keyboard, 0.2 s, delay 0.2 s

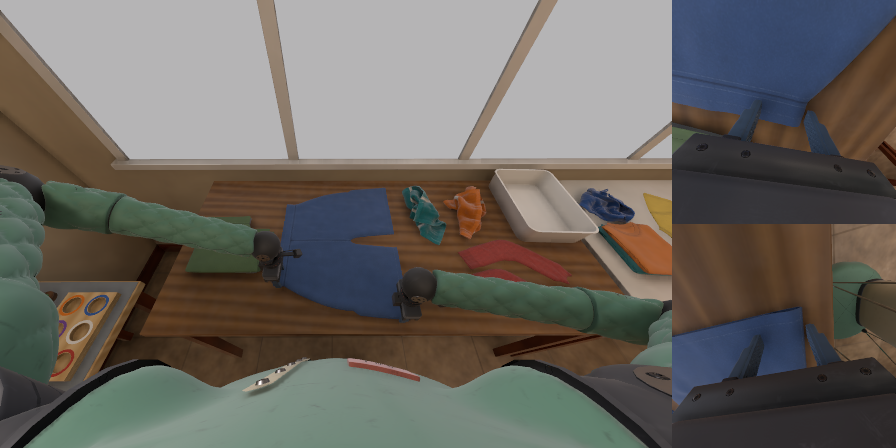R 218 769 232, 0 100 0, 0 0 -100, 60. L -207 767 349, 0 100 0, 0 0 -100, 60. Base. Head 0 52. Camera 794, 0 79 61, 100 0 0

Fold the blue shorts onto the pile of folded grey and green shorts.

R> f2 L> f2
